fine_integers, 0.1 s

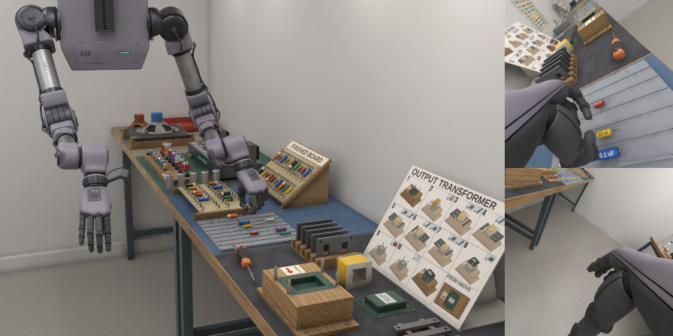R 621 -38 901, 0 -1 -100, 100 0 0, 96, tips 15 -12 123, 26 105 124, 5 106 125, -16 106 122, -40 102 103. L 390 411 858, -4 -2 -100, -92 -39 5, 7, tips 15 -31 108, 22 -62 109, 5 -43 74, -11 -40 66, -27 -37 59. Base. Camera 2176 -24 1516, -94 23 -27, 24 97 1
62095,-3812,90107,22146,22129,-92,9600,1503,-1206,12306,2592,10542,12444,500,10633,12532,-1610,10618,12174,-3972,10202,10319,38965,41120,85829,25805,-17141,-321,702,1497,-3061,10798,2224,-6199,10946,500,-4326,7435,-1132,-4028,6588,-2702,-3747,5932,0,0,0

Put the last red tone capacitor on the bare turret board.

62067,-3819,90088,22154,22142,-103,9600,1499,-1201,12307,2591,10539,12445,500,10631,12533,-1610,10615,12175,-3972,10200,10320,42356,42579,85527,25941,-17398,-34,689,1489,-3069,10797,2191,-6215,10952,500,-4333,7368,-1152,-4020,6550,-2731,-3737,5902,-24,0,-1
